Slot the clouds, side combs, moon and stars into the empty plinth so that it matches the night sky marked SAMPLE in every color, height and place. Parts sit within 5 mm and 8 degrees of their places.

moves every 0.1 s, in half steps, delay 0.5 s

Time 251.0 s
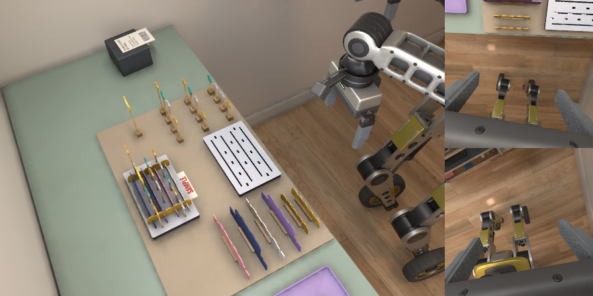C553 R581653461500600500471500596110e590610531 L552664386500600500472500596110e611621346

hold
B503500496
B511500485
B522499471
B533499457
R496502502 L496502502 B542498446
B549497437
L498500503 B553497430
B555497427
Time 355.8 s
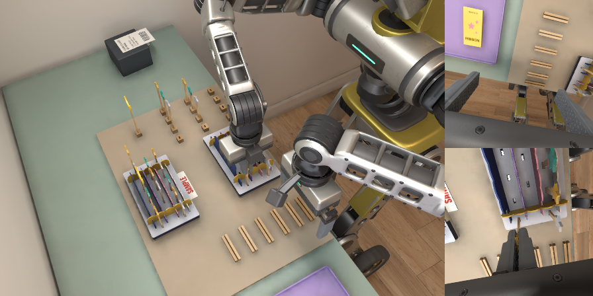C553 R503706388500600500589500546003e489632456 L528678345500600500455500589110e593629313

hold
hold
R500506500
R500510500
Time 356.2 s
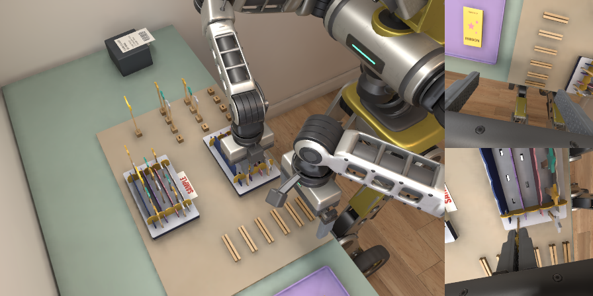C553 R503707388499600499589501546003e489632456 L528678345500600500455500589110e593629313

R500510500
R500506500
hold
R500502500500500500510
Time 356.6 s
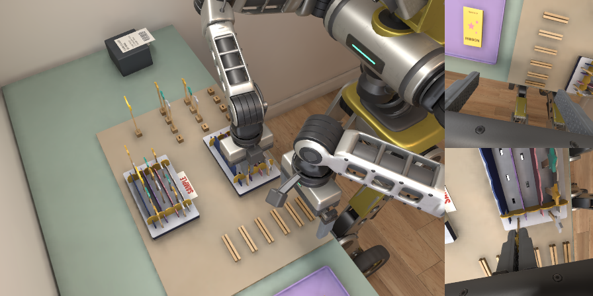C553 R503707388500600500589500546003e489632456 L528678345500600500455500589110e593629313

R500500500500500500505
R500498500
R500488500
R500476500
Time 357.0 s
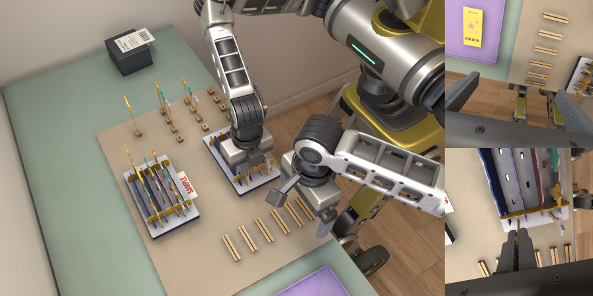C553 R503709388500600500589500546003e489633456 L528678345500600500455500589110e593629313

R500468500
R500464500
R500460500
R499462502500500500514
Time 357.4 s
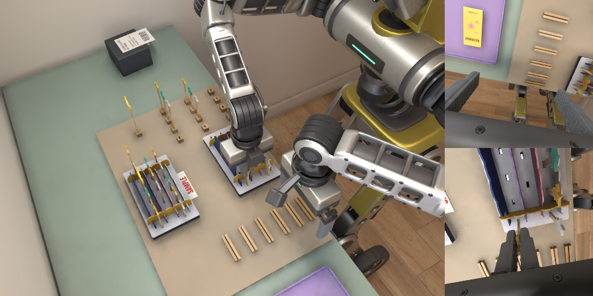C553 R503709388500600500589500546006e489633456 L528678345500600500455500589110e593629313

R497466505
R492472512
R481484537
R466494564e488490563
